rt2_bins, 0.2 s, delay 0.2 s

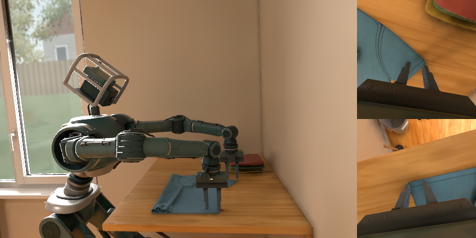R 538 -187 29, 0 -1 -100, -100 0 0, 32. L 623 137 31, 1 1 -100, 100 0 1, 32. Base. Camera 578 -1118 451, -15 98 -11, 99 15 -6

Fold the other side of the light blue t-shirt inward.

0 128 128 125 128 128 128 181 128 128 125 128 128 128 181 128 128 128
